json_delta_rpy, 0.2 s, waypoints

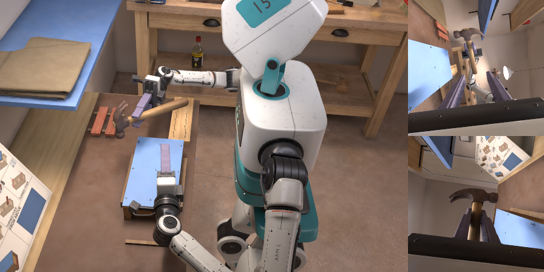R 456 -109 1058, 26 97 0, 0 0 -100, 24. L 353 72 1077, 9 -100 0, 0 0 100, 57. Base. Camera 295 989 1974, -4 -75 -66, -100 0 6

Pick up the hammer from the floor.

{"right": {"position": {"x": -0.7, "y": 1.3, "z": 0.9}, "rotation": {"roll": 0.3, "pitch": -0.4, "yaw": 0.0}, "grip": 0.00}, "left": {"position": {"x": -0.7, "y": 1.2, "z": 1.0}, "rotation": {"roll": 0.0, "pitch": -0.1, "yaw": 0.1}}, "base": {"forward": 3.7, "left": 0.0, "turn_left": -1.1}}
